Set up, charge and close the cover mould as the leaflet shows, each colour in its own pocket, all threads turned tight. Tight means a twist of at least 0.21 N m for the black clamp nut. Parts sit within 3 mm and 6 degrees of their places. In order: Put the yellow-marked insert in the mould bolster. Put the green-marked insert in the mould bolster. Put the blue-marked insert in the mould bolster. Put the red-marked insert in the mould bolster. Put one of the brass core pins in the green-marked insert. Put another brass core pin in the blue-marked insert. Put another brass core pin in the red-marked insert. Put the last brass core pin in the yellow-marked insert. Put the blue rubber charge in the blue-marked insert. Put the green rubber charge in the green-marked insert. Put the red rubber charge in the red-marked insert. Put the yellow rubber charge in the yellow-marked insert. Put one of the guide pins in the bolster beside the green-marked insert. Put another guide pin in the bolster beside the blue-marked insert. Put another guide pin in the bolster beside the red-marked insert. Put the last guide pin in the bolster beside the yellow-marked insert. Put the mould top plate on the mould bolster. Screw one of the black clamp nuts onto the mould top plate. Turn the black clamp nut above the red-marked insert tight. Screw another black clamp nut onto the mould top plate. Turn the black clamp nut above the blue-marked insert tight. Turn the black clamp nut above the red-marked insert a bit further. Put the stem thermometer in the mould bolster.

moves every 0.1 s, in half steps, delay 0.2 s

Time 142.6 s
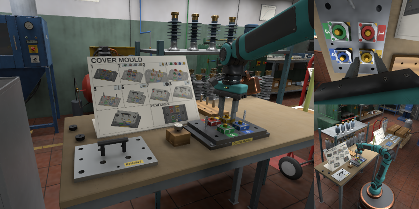C517 R569562424500600500438500579042

R500488502
R502478509500500500496
R505466524
R508456543500500500492
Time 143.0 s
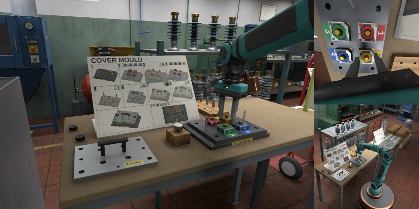C517 R569560425500600500438500579039

R512450571
R516450590500500500496
R518462607
R519474613
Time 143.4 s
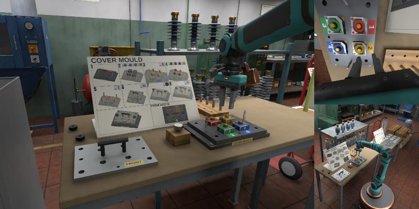C517 R571552436500600500438500579027

R518494607
R517508594500500500500
R512520571
R509524549
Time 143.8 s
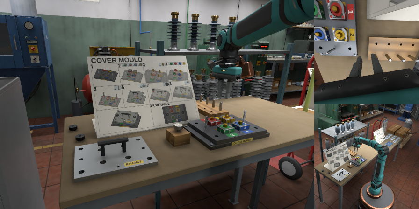C517 R574551455500600500438500579027

R504522526
R502516509
R500508500
hold
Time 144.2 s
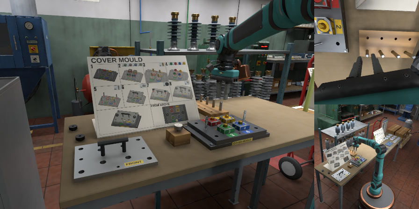C517 R575555462500600500438500579027

hold
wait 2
R499504498
R498510500
R500522500
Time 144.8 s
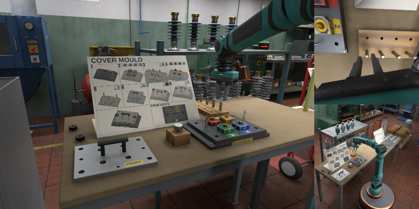C517 R575555462500600500438500579027

R500528500
R500528498
R499522498
R499512498
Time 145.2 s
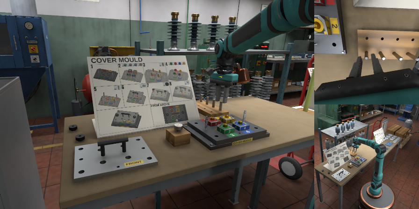C517 R575559462500600500438500579027

hold
hold
R501498496500500500473
hold
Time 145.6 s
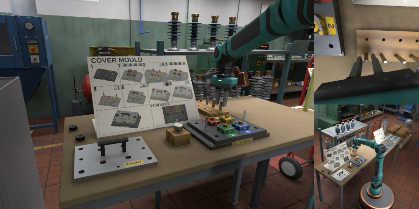C517 R575562462500600500438500579027

hold
hold
R500494498
R500476498
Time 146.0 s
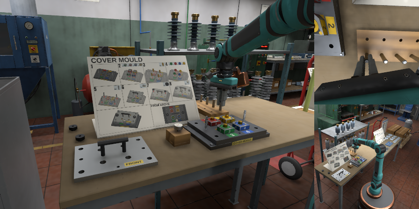C517 R575562462500600500438500579011

R499458496
R494452488502498500500
R491458475500496500500
R484462453500492500500
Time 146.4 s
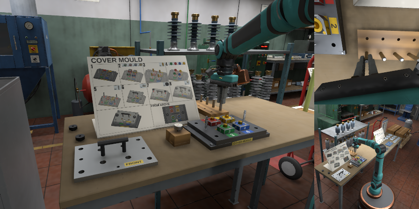C517 R575557462500600500438500579011

R477464433500490500500
R470468409500486500500
R463474393500484500500
R461480384500482500500
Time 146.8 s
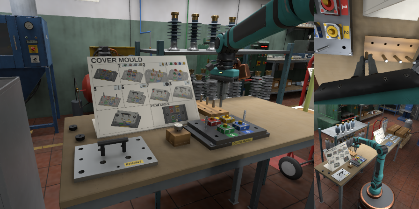C517 R571551452500600500434500575011

R458484381500482500500
R458488381500480502500
R458492379500480502500
R460496380498482501500
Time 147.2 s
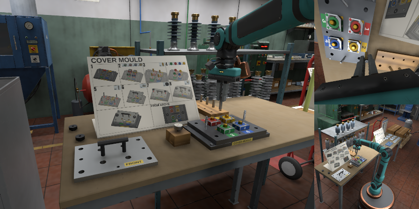C517 R564549431500600501426500567011

R460498380498482500500
R460500382498482500500
R459504384500482502500
R463512395500484502500
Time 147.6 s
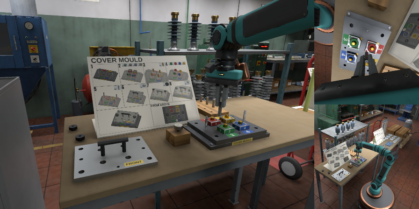C517 R557549411501600500419500558011

R470520409500486502500
R479526433498490501500
R486526456498492501500
R491522475
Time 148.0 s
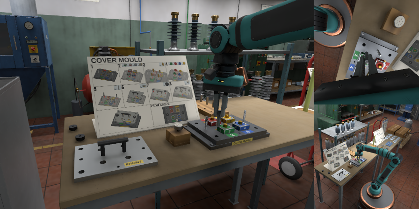C517 R551552394500600500414500550011

R496516489500498500500
hold
hold
hold
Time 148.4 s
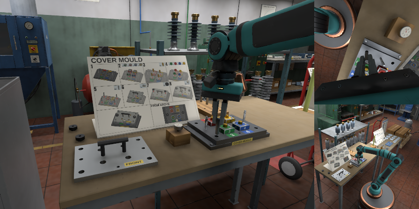C517 R550555391500600500413500549011

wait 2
R500500498
R500502498
R502504499
R502508499
R502510499
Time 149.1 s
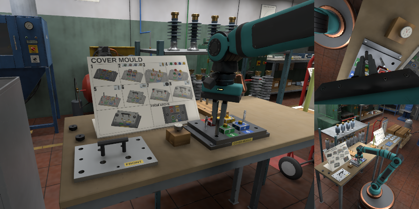C517 R550556391500600500413500549011

R500512498
R500512498
R500514498
R500512498
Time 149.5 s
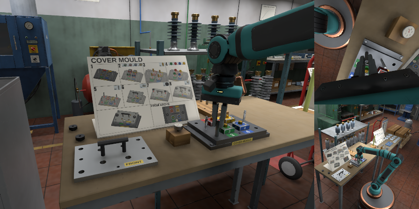C517 R550558391500600500413500549011

R502512499
R502508499
hold
R500500498
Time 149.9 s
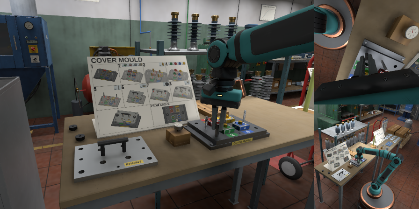C517 R550561391500600500413500549011

hold
hold
R500500498500500500512
hold
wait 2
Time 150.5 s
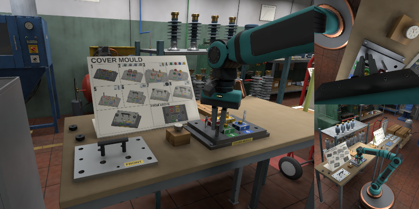C517 R550561391500600500413500549023

R502492499
R502482499
R503466507500498500500
R506452520500494500500
R510446544500488500500
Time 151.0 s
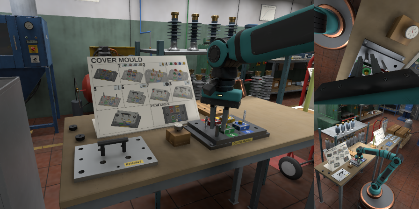C517 R550558391500600500413500549023

R519448568500480500500
R526460592500474500500
R529474612500470500500
R531484622500466500503
